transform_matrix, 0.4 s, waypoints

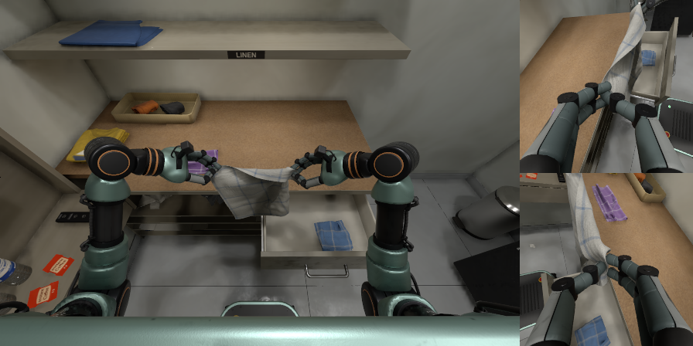R 472 -106 1026, 41 64 -65, 91 -28 29, 0, tips 0 -9 146, 12 7 147, -12 7 148. L 471 126 1040, 41 -65 -64, -91 -29 -28, 0, tips 0 0 142, 12 -1 145, -12 -3 144. Base. Head 0 52. Camera 129 0 1460, 62 0 -79, 0 -100 0
right matrix: -0.001 0.914 0.406 0.472 0.713 -0.284 0.641 -0.106 0.701 0.290 -0.651 1.026; gripper: 0.000; thumb: 0.000 -0.009 0.146; index: 0.012 0.007 0.147; middle: -0.012 0.007 0.148
left matrix: 0.005 -0.914 0.406 0.471 -0.698 -0.294 -0.653 0.126 0.716 -0.280 -0.639 1.040; gripper: 0.000; thumb: 0.000 0.000 0.142; index: 0.012 -0.001 0.145; middle: -0.012 -0.003 0.144
base: 0.000 0.000 0.000
head: -0.001 0.905

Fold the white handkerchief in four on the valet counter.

right matrix: -0.002 0.913 0.407 0.488 0.729 -0.277 0.626 -0.106 0.685 0.298 -0.665 1.012; thumb: 0.000 0.018 0.131; index: 0.012 -0.014 0.136; middle: -0.012 -0.016 0.136
left matrix: 0.005 -0.914 0.407 0.488 -0.698 -0.294 -0.653 0.127 0.716 -0.281 -0.639 1.037; thumb: 0.000 -0.017 0.131; index: 0.012 0.016 0.136; middle: -0.012 0.011 0.136
head: -0.001 0.903
